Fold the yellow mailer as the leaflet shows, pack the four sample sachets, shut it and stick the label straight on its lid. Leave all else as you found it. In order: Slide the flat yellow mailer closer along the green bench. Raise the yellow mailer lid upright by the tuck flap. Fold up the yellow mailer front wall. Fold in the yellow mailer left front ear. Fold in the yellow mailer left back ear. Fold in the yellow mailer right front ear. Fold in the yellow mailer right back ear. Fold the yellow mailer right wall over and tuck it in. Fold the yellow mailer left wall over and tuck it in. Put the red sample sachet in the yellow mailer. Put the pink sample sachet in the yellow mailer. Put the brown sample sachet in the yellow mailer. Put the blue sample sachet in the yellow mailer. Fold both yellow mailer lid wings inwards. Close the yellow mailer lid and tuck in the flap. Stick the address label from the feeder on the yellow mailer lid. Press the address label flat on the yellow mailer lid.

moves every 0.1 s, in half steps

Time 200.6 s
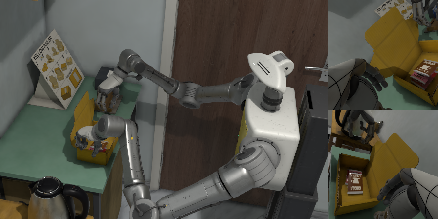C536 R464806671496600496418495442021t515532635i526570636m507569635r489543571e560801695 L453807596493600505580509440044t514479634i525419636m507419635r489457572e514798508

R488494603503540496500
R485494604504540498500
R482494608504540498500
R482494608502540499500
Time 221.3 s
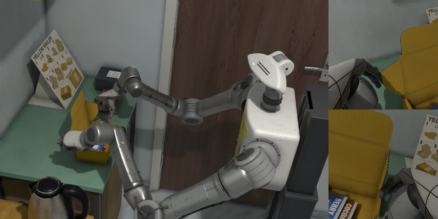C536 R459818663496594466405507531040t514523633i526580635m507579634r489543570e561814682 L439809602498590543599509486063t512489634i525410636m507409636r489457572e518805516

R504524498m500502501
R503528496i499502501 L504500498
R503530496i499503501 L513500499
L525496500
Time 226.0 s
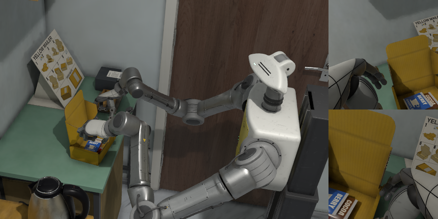C536 R459818662494594466405506532048t513520635i524586636m507581635r489543571e561815681 L456794603490592538597517484055t513485634i525414636m507414636r489457572e513796507

R499492487500522496500i500505500 L447412536488508495500t502489500i500510500m500511500
R503498485501522497500i501496500 L448414538488508495500t502490500i500506500m500506500
R503504489502514499500i502492499 L445422542489506497500t500497500i500506500m500505500
R502512495i502492499 L441444558489504497500t501497500
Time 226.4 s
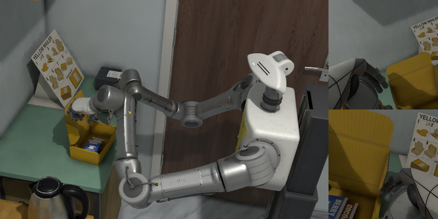C536 R458818660492594467410507543049t513520635i524588636m507581635r489543571e560816678 L446779610496595531597512478035t514474634i525423636m507424636r489457572e503777520

R501520497500502500500i501493499 L439464572491504496500t500498499i500503499m500503499r500500499
R504524498i500494500 L437480580491506496500t500499500i500501500m500501500
R503530496i499494500 L439490579492504498500t500499500
R503532496t500501500i499493500 L451512564494502501500
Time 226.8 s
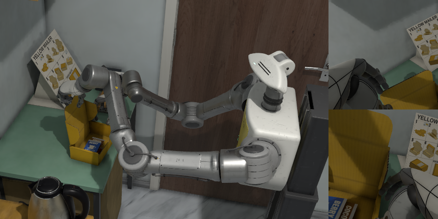C536 R458818660490594467411506545047t513520634i527585636m507581635r489543571e561816677 L433772627502597523596505473030t515473634i525426636m507427635r489457571e501761540

Ri499493499 L470532544496502502500r500500501
Ri498492499 L486552519
Rt500502500 L496554505e504528498
Rt500504500i499496500m500498500 L501540497
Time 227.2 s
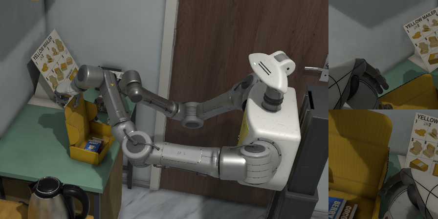C536 R458818661490594467411506545048t513519634i526584635m507581635r489543571e560816677 L429780633501598521596505472030t515472634i525426636m507427636r489457572e503761547

Rt501509499i499495500m500496499r500501498
Rt501513498i499494499m500495498r500500497
Rt501512499r500500497
Rt501510499m500499500r500500497
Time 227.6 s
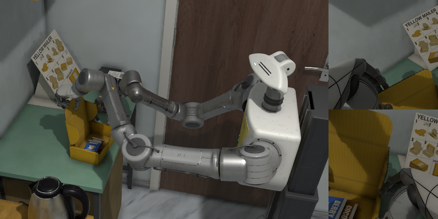C536 R458818660490594467411506545044t514520634i527585635m507576634r489543569e560817677 L429782632501598522596505472030t515472634i525426636m507427636r489457572e503763546

Rt500509499r500500497
Rt500508499i499494500m500501501r500500497 L497502499
Rt500507499r500500497
Rt500507499m500501500r500501497
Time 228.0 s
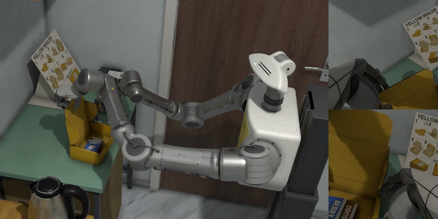C536 R458818660490594467411506545045t514520634i527585635m507577635r489544565e560816677 L429782632501598522596505472030t515472634i525426636m507427636r489457572e503763546

Rt500506499i499495500m500501500 L499500498
Rt500506500r500501499
Rt500508500
Rt501510499i499494500m500499500r500501499 Lt500497500i500504500m500504500
Rt501510499r500501498 Lt501496500i500506500m500506500
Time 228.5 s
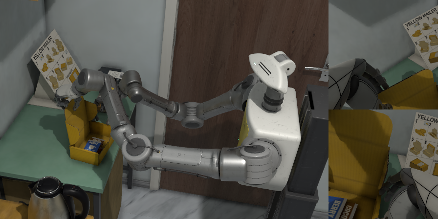C536 R458818660490594467411506545045t514520634i527585635m507577635r489545562e560816677 L429782632501598522596505472026t515471634i526428636m507429636r489457572e503763546

Rt501509499 Lt501496500i500506500m500506500
Rt500508499 Lt501496500i500506500m500506500
Rt500507499i499494500m500501500 Li500506500m500506500
Rt500507499i499495500r500500501 Lt501496500i500506499m500506499
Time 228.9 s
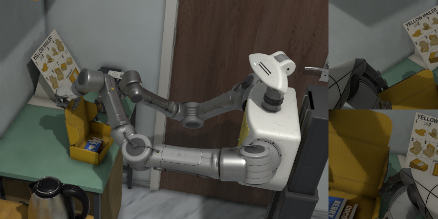C536 R458818660490594467411506546045t514520634i527585635m507577635r489546561e560817677 L429782632501598522596505472014t516466634i526436636m507437636r489457572e503763546

Rt500506500 Lt501496500i500506499m500506499
Rt500507500 Lt501496500i500506500m500505500
Rt501509499i499494500 Lt501496500m500505500
Rt501509499m500499500 Lt501496500i500505500m500504500
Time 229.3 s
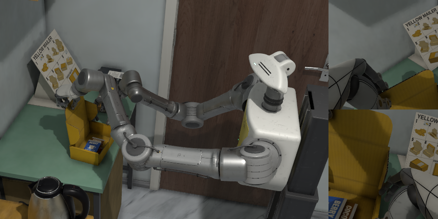C536 R458818660490594467411506545045t514520634i527585635m507578635r489546562e560817677 L429782632501598522596505472002t517461634i526443636m507443635r489457572e503763546

Rt501509499 Lt501496500
Rt500508499r500500499 Lt500495499i499503499m499503499r500500499
Rt500508499m500501500 Lt502481493i497509496m499509495r500500497
Rt500507499i499495500r499500500 Lt504468485i496516492m498515491
Rt500507500r500500501 L502502499502500508500t504465482i496517492m498516490r500500497
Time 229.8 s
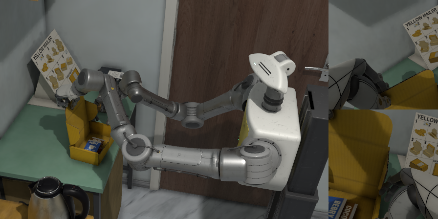C536 R458819661490594467411506546045t514520634i527585635m507578635r489546561e560817677 L429782632501598522596506472000t517459634i529446635m508446635r489457569e503763546

Rt500508500 L504504498505500522500t504465482i494518492m497517490r500500497
Rt501509499i499494500m500499500 L507506496509500534500t504465482r500500497
Rt501509499r500500499 L510508497511500537500t504466483i498519491r500500497
Rt500508499 L510512497511500537500t504466483i498520490r500499497
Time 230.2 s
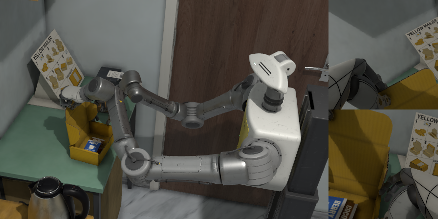C536 R458818660490594467411506546045t514520634i527585635m507577635r489546562e560817677 L430782632478594528592529473000t517458634i525445636m508445635r489456565e503772538

Rt500507499i499495500 L508514498511500537500t504467483m497518489r500499497
Rt500506500m500501500r500500501 L506518499511500537500t504466483i494519491r500499497
Rt500506500 L506520499511500537500t503466483
Rt500506500r500500502 L504524500511500537500t503467483r500499498e524560478
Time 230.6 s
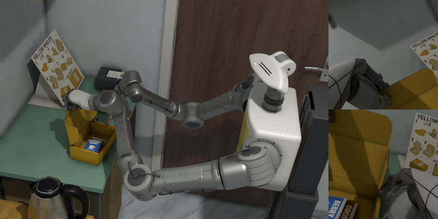C536 R458818660490594467411506545045t514520634i527585635m507578635r489546562e560817677 L431783631455582535581554477000t517458633i528444636m507445635r489455562e507784532

Rt500506500 L504526500510502538500t503467483
L503528501510502538500t503467483r500499499
L503530501511500540500t503467483r500499499
L501530502512500539500t503467483i492520490
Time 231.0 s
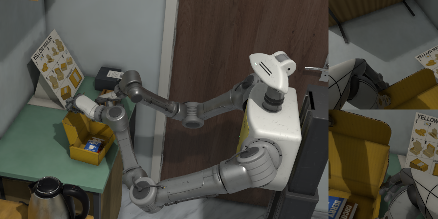C536 R458818660490594467411506545045t514520634i527585635m507578635r489546563e560816677 L431785631435564540563575482000t517457633i528444636m507445635r489454560e512796529

Rt500505499m500501500r500499501 L501530502512500539500t503467483e537558500
Ri499495500 L500530500510502538500t503468484e533548502
L498532501510500538500t503468484e529538502
Rt500508499i499495500m500499500 L498534501510500538500t503468484
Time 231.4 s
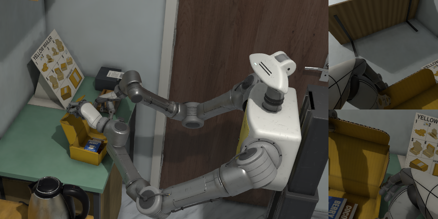C536 R458818660489594467411506546046t514520633i527585635m507579635r489545564e560816677 L431788631420541544541591489000t517457633i525444636m507445635r489454560e519806530

Rt501511499i498493500m500497500r500501499 L496536502511500537500t503468484
Rt501512499i498492500r500501498 L496536500510502535500t503468484
Rt501512499r500501497 L496532500510502538500t503468484
Rt501510499i499493500 L496526502507502530500t503468484
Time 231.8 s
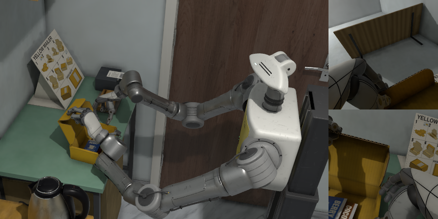C536 R458818660489594467411506545043t514521634i527585635m507576635r489546562e561817677 L431792632413515546515599496000t517457633i525444636m507445635r489454560e518804530

Rt500507500m500501500 Lt503468484
Rt500505500i499495500m500502500 Lt503468484
Rt500504500m500503500r500499502 Lt503468484
Rt500503500i499496500r500499503 Lt503468484
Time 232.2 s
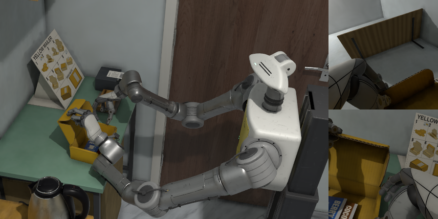C536 R458818660490594467411506545044t514521634i527585635m507578635r489546561e560817677 L431792632413512547512599497000t517457633i525444636m507445635r489454560e517803532

Rt500502500m500502501r500499504 L500506500499500494500t501483494i498510496m499510495
Rr500499504 L504508500497500486500t500499500i500501500m500501500
Rr500499503 L509512500494500481500t500501500i500499500m500499500
Rt500503500 L511516499493500479500
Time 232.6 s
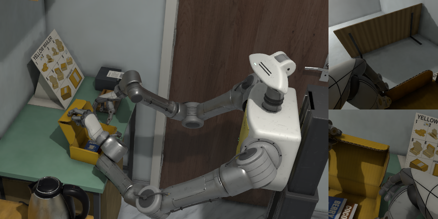C536 R458818660490594467411506545045t514521634i527584635m507580636r489544567e560817677 L432794631414521547521598494001t517459634i526442636m508442636r489454560e519805530

Rm500499499 L509516500494500481500t500500499i499500499m499501499
Rt500504500i499496500 L509516500494500481500t500501500i499500500m499501499
Rt500504500r500500499 L509516500494500481500t499505499i499496499m499498498r500500501
Rt500505500i499495500 L508520498494500481500t498509500i500487500m499492498r500502505
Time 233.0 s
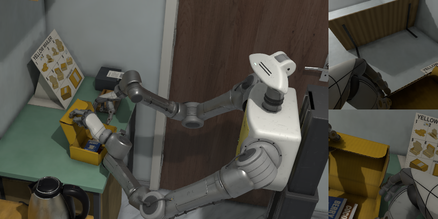C536 R458818660490594467411506545045t514521634i527584635m507579635r489544566e560817677 L434796631418534546533594490010t517462633i525438636m507435636r489454561e522810529

Rr500501498 L508520498494500481500t498513500i500488498m499490497r500503507
Rt500506500 L508520498494500481500t498512501i500485497m499489497r500503507
L505518497496500480500t498510501i499486497m499490498r500501506
Rt500505499r500500499 L504518498496500480500t499509500i499486497m499491498
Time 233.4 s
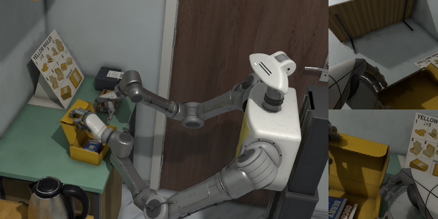C536 R458818660490594467411506545044t514521634i527585635m507579635r489545565e560816677 L436800630423546545545588487044t514477634i525418633m506415634r489457569e526814529

Rt500504500i499495500 L503518496494498481500t499505500i500493500
Rt500503500i499496500r500500501 L503518496494498481500t500502500i501502502m500501499r500500501
Ri499496500 L501516497496500484500t500499500i501506503m500506500e506504506
Rt500504500 Lt500499500i500508502m500510500
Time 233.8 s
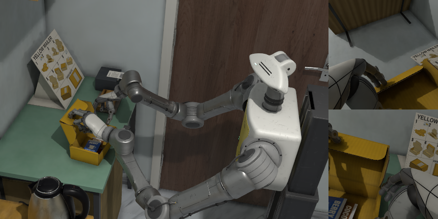C536 R458818660490594467411506545044t514521634i527584635m507579635r489545565e560816677 L438802630429555543554583484051t514479634i526415635m507408634r489457571e527815529

L505498497i500507501m500512500
L518476495i500506500m500513500
L513452495i500504500m499513500
L494436501i500499500m499510500
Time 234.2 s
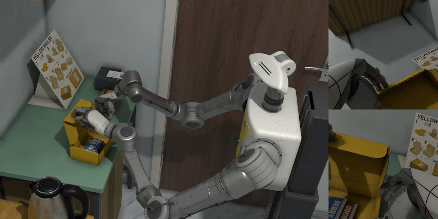C536 R458818661490594467411506545044t514521634i527584635m507579635r489545566e560816677 L440797629429556543555582484042t514479634i526422636m507419634r489457571e527815529

L484442504m500507500e468466508
L489466504m500501501
Li500499500m501496501
Lm500494501
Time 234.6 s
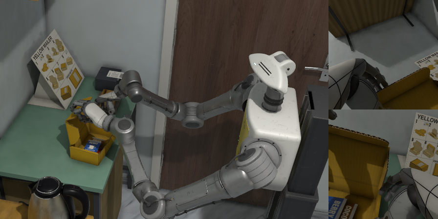C536 R458818661490594467411506545045t514521634i527584635m507579635r489545566e560816677 L438789630429556543555582484042t514479634i526420636m507422635r489457571e523810529

hold
Lm500498500
L499500498498498496500t500501500i500498500m500498500
L498498496494498485500t499505500i500495500m500495500
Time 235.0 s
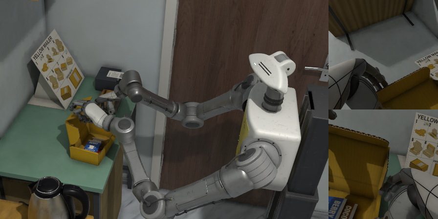C536 R458818661490594467411506545045t514521634i527584635m507579635r489545566e560816677 L438789630430558542557581484045t514480634i526419636m507418636r489457571e523810530

L500496496488496475500t499508500i500492500m500492500
L500494496485496469500t498510500i500490500m500490500
L500496496484496468500t498511500i500489500m500490500
L500496496484496468500t498511500i500489500m500489500
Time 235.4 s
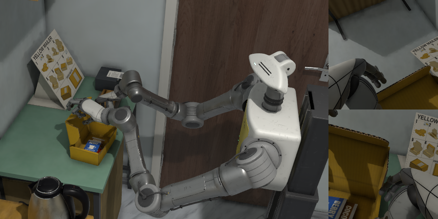C536 R458818661490594467411506545045t514521634i527584635m507579635r489545566e560816677 L438789628443575534573565478070t512492634i526406636m507406636r489457571e518804531

L500496496484496468500t499509500i500491500m500491500
L498496496484496468500e469448519
L498498496484496468500e464436513
L498502496483496468500e463430511
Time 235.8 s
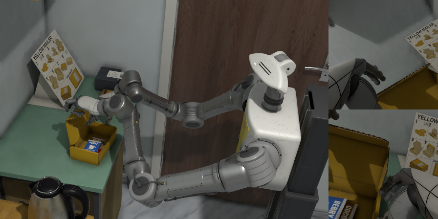C536 R458818661490594467411506545045t514521634i527584635m507579635r489545566e560816677 L439789627461589524586545475084t510499634i526399636m507399636r489457571e512794534

L496506497483494468500
L494514501480496468500
L493522504479496470500
L493526504479496470500
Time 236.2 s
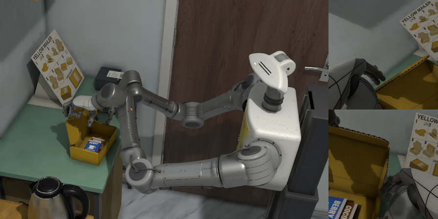C536 R458818661490594467411506545045t514521634i527584635m507579635r489545566e560816677 L439793627480598510594522473084t510499634i526399636m507399636r489457571e508784539

L496526502481496474500
L512514498488500482500
L529504491r500499501
L539498488498500496500e498508480
